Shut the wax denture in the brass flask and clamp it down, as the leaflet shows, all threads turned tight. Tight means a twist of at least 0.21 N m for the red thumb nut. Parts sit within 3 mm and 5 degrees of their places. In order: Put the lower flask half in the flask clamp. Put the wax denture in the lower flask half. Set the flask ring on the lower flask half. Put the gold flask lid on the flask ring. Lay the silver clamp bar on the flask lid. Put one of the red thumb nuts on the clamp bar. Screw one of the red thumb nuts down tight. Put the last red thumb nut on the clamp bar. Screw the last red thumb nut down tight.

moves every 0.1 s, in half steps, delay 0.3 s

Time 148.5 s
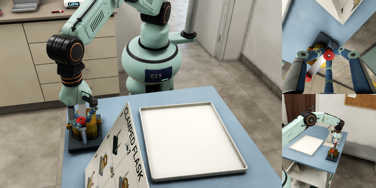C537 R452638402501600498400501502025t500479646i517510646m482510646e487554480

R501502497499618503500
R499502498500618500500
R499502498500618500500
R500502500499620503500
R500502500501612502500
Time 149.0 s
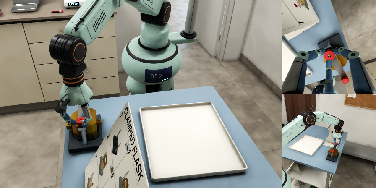C537 R452638402499600498448501585025t500480646i518510646m482511646e487553480

R499502498500568500500t500510495i485495493m514490493
R499502498500524500500
R500502500
hold
Rt500507497i489495495m510493495
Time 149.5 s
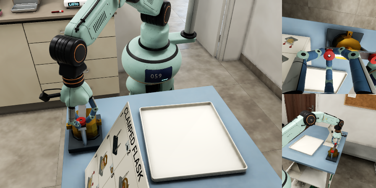C537 R452638402498600499521501598025t500480646i518510646m482511646e488554479

R500502500501498502500t500502499i496498499m504498499
R500502500501496502500t500499500i501501500m499501500
R500502500500494500500t500497500i503502500m497502500
R500502500500484500500t500497500i503502500m497502500
R500502500500444500500
R500500500499404498500i502501500m498501500
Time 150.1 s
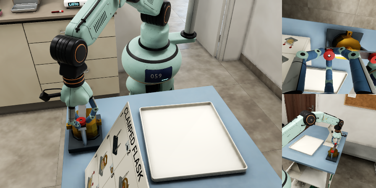C537 R452638402497600499519501598029t500478646i519511646m480512646e488554479

R498498501499386498500t500498500i502501500
R497498499500382500500t500498501
R497500499500380500500
R499500498499382498500
R500500500499382498500m499500500
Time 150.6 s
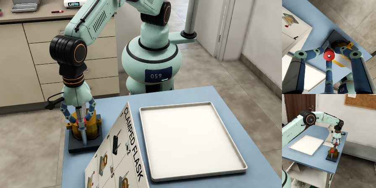C537 R452638402499600498449501586035t500475646i522513646m478513646e488553480

R500500500500382500500
R500500500500382500500
R499500498501382497500
R499500498501382497500
R499500498500382500500
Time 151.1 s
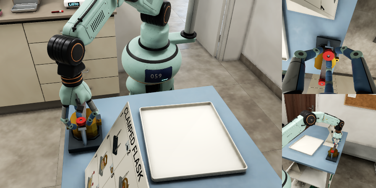C537 R452638402501600497400501491037t500474647i523513647m477513646e487554480

R500498500500382500500
R503500501500382500500
R502500499499380498500
R502500499501380497500
R501500502502382499500
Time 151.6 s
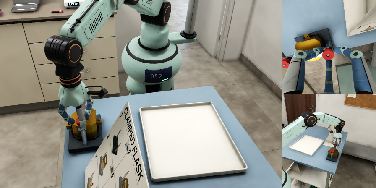C537 R452638402502600500463501407037t500474647i523513647m477513646e486556479

R503500501500382500500
R502500499500382500500
R500500500500382500500
R501500502500380500500
R501500502499382498500
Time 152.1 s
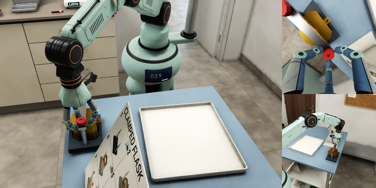C537 R453638402501600502567501426037t500474647i523513647m477513646e487557478

R501500502501380497500
R501498502500382500500
R501498502500382500500
R501500502500388500500
R500500500500432500500
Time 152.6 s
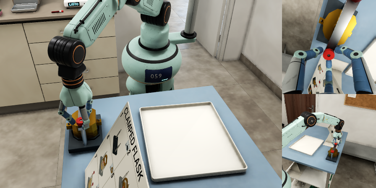C537 R453638402499600502596501528037t500474647i523513647m477513646e488555478

R500500500500474500500
hold
hold
R500500500500506500500t500505500i496498500m504498500
R500500500500520500500
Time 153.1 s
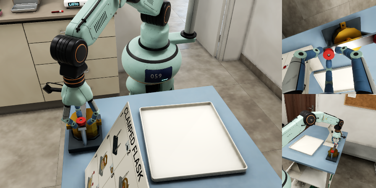C537 R453638403497600501559501581037t500474647i523513647m477513646e488554479

R500500500500558500500t500505500i496497500m504498500
R500500500500596500500t500501500i496497500m504498500
R500500500501616502500t500500499i496497500m504498500
R500500500501618502500i500500499m504498500
R499500498500618500500t500506498i496498498m503498498
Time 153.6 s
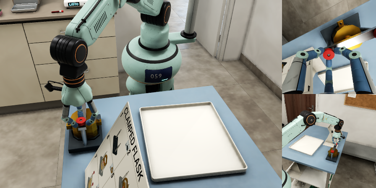C537 R453637402498600501581501559029t500477647i519511647m480511646e488555479

R499500498500620500500t500511496i490496495m508494495
R499502498501618502500t500514495i483493492m513490492
R499500498499618503500m513489492
R499500498498618501500m512489493
R497500499500618500500
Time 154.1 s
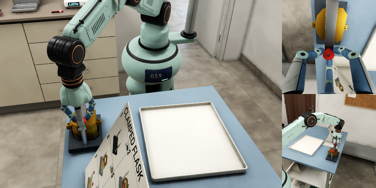C537 R453638402500600503588501453025t500478646i519509646m483511646e487557478

R497500499500618500500
R498500501501618502500
R498500501501620502500
R498500501498618501500
R499500503498618501500
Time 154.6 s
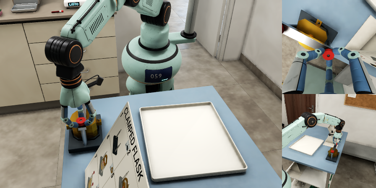C537 R453638402502600501486501401025t500479646i517510646m483511646e486556478

R499500503500620500500
R499500503501618502500
R499500503501618502500m513488492
R501500502501618502500
R501500502500618500500
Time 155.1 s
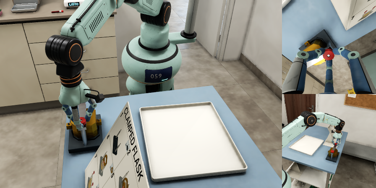C537 R452638402502600498409501459025t500479646i517510646m483511646e486554480

R501500504500620500500
R503500503501620502500
R503500501501618502500
R503500501501618502500
R503500501501618502500i484494493
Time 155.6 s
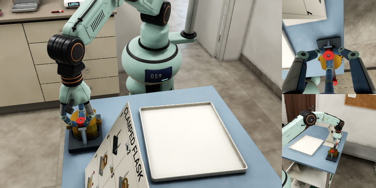C537 R452638402499600498431501572025t500479646i517510646m483511646e487553480

R504500500501610502500
R504500499500570500500
R502500499500524500500
hold
hold
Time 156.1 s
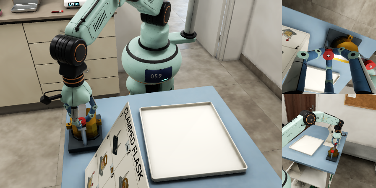C537 R452638403497600499517501599025t500479646i517510646m483511646e488553480

Rt500506498i492497497m507494497
R502500499500496500500t500499500i499500500m501500500
R502500499500492500500t500498500i502501500m498501500
R502500499500484500500t500496500i503502500m497502500
R502500499500444500500
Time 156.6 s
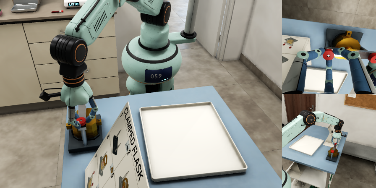C537 R452638403497600499520501598026t500478647i518511647m482511647e488553480

R500500500500404500500
R498500501502386499500i501501500
R498500501501380497500i502501500m499500500
R497500499499382498500
R497500499499382498500i501500500m499500500
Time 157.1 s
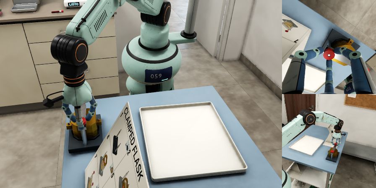C537 R452638403498600498459501591033t500474647i521513647m479513647e488553480

R498500501500380500500
R500500500500382500500
R499498498499384498500
R499500498501382497500
R499502498502382499500
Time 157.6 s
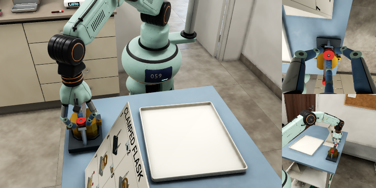C537 R452638402500600497400501503035t500474647i522513647m478513647e487553480

R501502497500380500500
R502498499499380498500
R501498502501382497500
R500500500500384500500
R501502497500382500500
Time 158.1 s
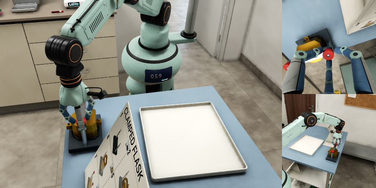C537 R452637402503600500464501407035t500474647i522513647m478513647e486555479

R502500499502382499500
R501500502501380497500
R501500502499382498500
R500500500500380500500
R502500499500382500500
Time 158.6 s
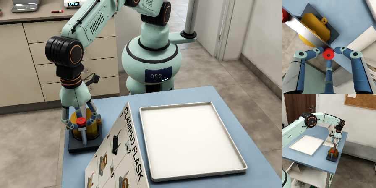C537 R453638402502600503559501419035t500474647i522513647m478513647e486557478

R503500501499382498500
R501500502499382498500
R499500503500382500500
R500498500500382500500
R500498500500390500500
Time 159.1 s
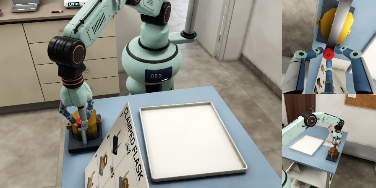C537 R453638402499600502598501519035t500474647i522513647m478513647e487555478

R500500500500432500500
R500500500500474500500
hold
hold
R500500500500508500500t500505500i496497500m504497500
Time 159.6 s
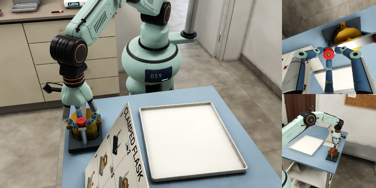C537 R453637402497600501559501581035t500474647i522513647m478513647e488554479

R500500500500520500500
R500500500500558500500t500506500i495497500m505497500
R500502500500596500500t500500499i495497500m505497500
R500502500501616502500t500503499i498499499m502499499
R500502500501620502500t500508497i492496496m507496496
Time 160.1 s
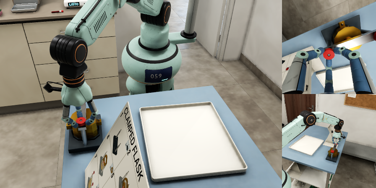C537 R453637402498600501574501567028t500477647i519511647m481511647e488554479

R500502500500618500500t500513495i487494493m512493493
R500500500500620500500t500514494i484493492m515490492
R500500500501620502500
R499500498501620502500
R499500498498618501500
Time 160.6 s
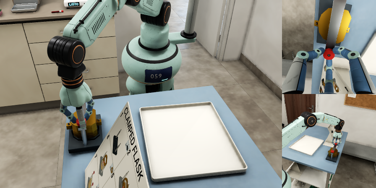C537 R452638402500600503588501453025t500479647i518509646m483511646e487556478

R500500500498618501500
R500500500500620500500
R499500498500618500500
R499500498500618500500
R498500501501620502500
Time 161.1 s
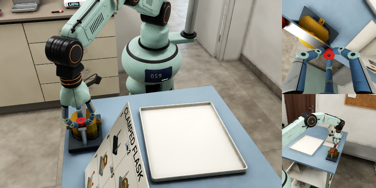C537 R452638402503600501497501400025t500479647i518509646m483510646e486556478

R498500501501620502500
R500500500499618503500m513489492
R498500501498618501500
R498500501500616500500
R498500501500616500500
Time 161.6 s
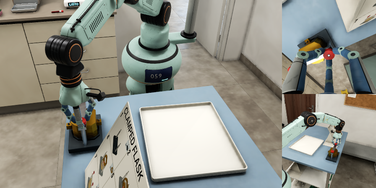C537 R452638402502600499413501450025t500479647i518509646m483510646e486554479

R500500500501618502500
R501500502501620502500
R501500502501620502500
R501500502501618502500
R501500502501620502500
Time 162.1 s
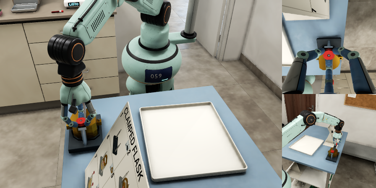C537 R452638402500600498423501564025t500479647i518509646m482510646e487553480

R501500502499620503500
R501500502499610503500
R500498500500568500500
Ri485495493
R501500502500504500500
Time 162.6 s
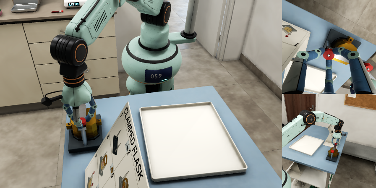C537 R452638403497600499517501599025t500478647i518509646m482510646e488553480

hold
hold
R501498502500498500500t500510496i489495495m511492494
R501498502500496500500t500503499i496498499m504497499
R500500500502492499500t500499500i501500500m499501500
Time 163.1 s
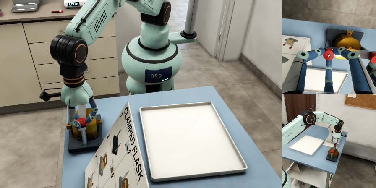C537 R452638402497600499522501598025t500478647i517510646m482509646e488553480

R500500500502482499500t500497500i503502500m497502500
R500500500500444500500t500497500i503502500
R500500500500404500500
R498500501499388498500m499501500
R498500501499382498500i501501500m499501500
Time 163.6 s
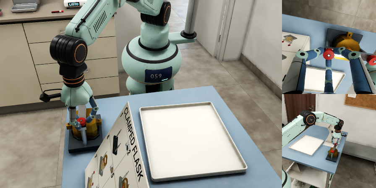C537 R452638403498600499491501600032t500475647i520512646m479511647e488553480

R498500501499380498500i501501500m499501500
R500500500500382500500i501501500
R499500498500380500500m500501500
R499500498499380498500i501500500
R497500499501382497500
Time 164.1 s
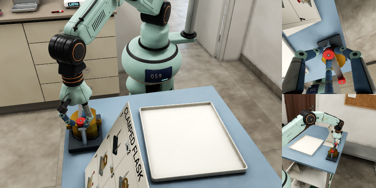C537 R452638403500600497412501547035t500474647i522513647m478512647e487553480

R499500498500380500500
R502502499500380500500
R502500499499382498500
R500500500501382497500
R500500500502382499500
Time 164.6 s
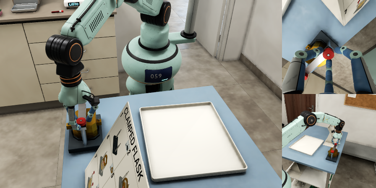C537 R452638402502600498420501440035t500474647i522513647m478513647e486554479

R502500499500382500500
R502500499499380498500
R502500499499382498500
R500502500500382500500
R500500500500382500500
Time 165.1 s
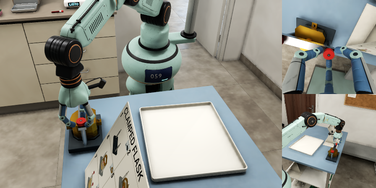C537 R452638402502600501519501402035t500474647i522513647m478513647e486556478

R501500502500384500500
R501500502500382500500
R503500501500382500500
R503500501500380500500
R501500502500380500500
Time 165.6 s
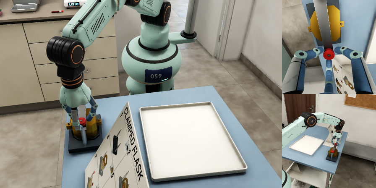C537 R452638402500600502596501473035t500474647i522513647m478513647e487556478

R498500501502380499500
R500500500502390499500
R500500500499432498500
R500498500500476500500
R498500501500496500500
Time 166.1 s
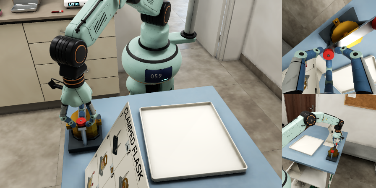C537 R453638403497600501563501578035t500474647i522513647m478513647e488554479

hold
hold
R500500500500506500500t500506500i495498500m504497500
R502500499500518500500
R502500499500558500500t500506500i495497500m505497500
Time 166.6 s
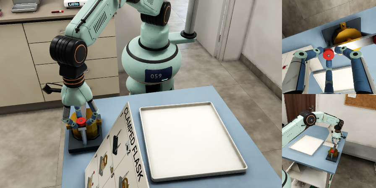C537 R452638403498600501559501580035t500474647i522513647m478513647e488554479

R500500500501598502500t500501499i495497500m501500500
R500500500501616502500t500505498i497498499m503498499
R500502500500618500500t500509496i492496496m509494496
R500502500500618500500t500514494i487493492m514491492
R500500500501618502500t500515494i485492492m516490492
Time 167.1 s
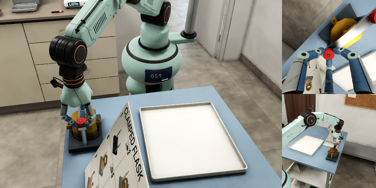C537 R453638402498600502595501530027t500478647i518510647m481512647e488555478

R500500500501620502500m515490492
R500500500500620500500
R498500501500618500500i487491493m515489492
R498500501501618502500
R498500501501618502500
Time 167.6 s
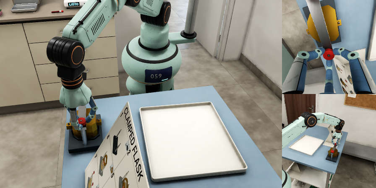C537 R453638402501600503569501427025t500479647i516511646m482511646e486557478

R498500501498618501500
R498500501498620501500
R498498501500618500500
R500498500501620502500
R501500502501620502500
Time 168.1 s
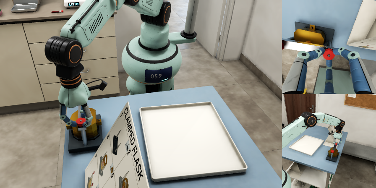C537 R452638402503600500455501411025t500479647i517510646m482511646e486556479

R501500502500618500500
R499500503500620500500
R499500503501618502500
R501500502501620502500i485491492m513488492
R501500502499620503500
